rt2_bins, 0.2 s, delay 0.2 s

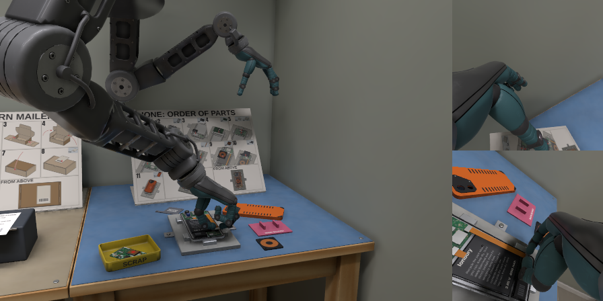R 190 -79 25, 0 -3 -100, 99 -10 0, 1, tips 18 34 106, 19 56 108, 6 45 63, -10 42 56. L 402 220 329, 0 0 -100, -100 0 0, 96, tips 15 12 123, 21 -106 124, 4 -106 125, -13 -107 122. Base. Camera -23 -805 368, 30 93 -20, 95 -30 1

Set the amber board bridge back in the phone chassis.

0 128 128 128 128 128 128 255 128 128 128 128 128 128 128 128 128 128 128 128 128 128 128 128 128 128 0 128 128 128 128 128 128 128 128 128 128 128 128 128 128 128
